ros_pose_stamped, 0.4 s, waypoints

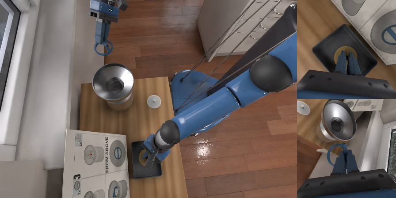R 648 30 258, 25 67 -70, 52 51 68, 10. L 487 448 30, 35 34 -87, 69 -72 0, 10. Base. Camera 506 447 751, -5 -34 -94, -100 4 4
right_pose: {position: {x: 0.6480, y: 0.0298, z: 0.2577}, orientation: {x: 0.305, y: 0.869, z: 0.390, w: 0.009}}
right_gripper: {position: 0.0104}
left_pose: {position: {x: 0.4874, y: 0.4484, z: 0.0299}, orientation: {x: -0.898, y: -0.362, z: -0.232, w: 0.093}}
left_gripper: {position: 0.0104}
base: {forward: 0.0000, left: 0.0000, turn_left: 0.000}

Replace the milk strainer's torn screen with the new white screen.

right_pose: {position: {x: 0.6479, y: 0.0296, z: 0.2579}, orientation: {x: 0.307, y: 0.867, z: 0.393, w: 0.009}}
right_gripper: {position: 0.0000}
left_pose: {position: {x: 0.4861, y: 0.4479, z: 0.0268}, orientation: {x: -0.898, y: -0.361, z: -0.232, w: 0.093}}
left_gripper: {position: 0.0323}
base: {forward: -0.0004, left: -0.0001, turn_left: 0.001}
